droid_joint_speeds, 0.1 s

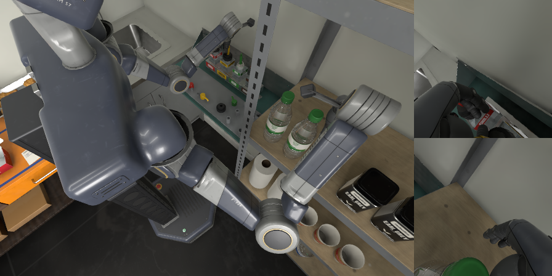R joints 63 69 -42 94 70 -99 -7, 489 -351 1233, 0 -1 -100, 94 34 0, 96, tips 15 -12 123, 21 106 124, 4 106 125, -13 107 122, -28 104 102. L joints -8 46 2 68 -39 -103 69, 594 265 1050, 4 -1 -100, -25 -97 0, 18, tips 13 -45 115, 24 -78 126, 6 -79 126, -10 -40 64, -22 -40 58. Torso joints 717. Base. Camera 58 -433 1744, 23 43 -87, 82 -57 -7

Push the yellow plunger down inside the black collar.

[-0.01, 0.00, 0.00, -0.01, 0.00, 0.01, -0.01, 0.00, 0.000, 0.000, 0.000, 0.000, 0.000, 0.000, 0.000, 0.000, 0.000, 0.000, 0.000, 0.000, 0.000, 0.000, 0.000, 0.00, 0.00, 0.00, -0.01, 0.00, 0.00, 0.00, 0.17, 0.015, 0.010, 0.005, 0.000, 0.000, 0.000, -0.001, 0.012, -0.009, 0.000, 0.000, 0.000, 0.000, 0.000, 0.000, -0.001, -0.002, -0.002, -0.01]
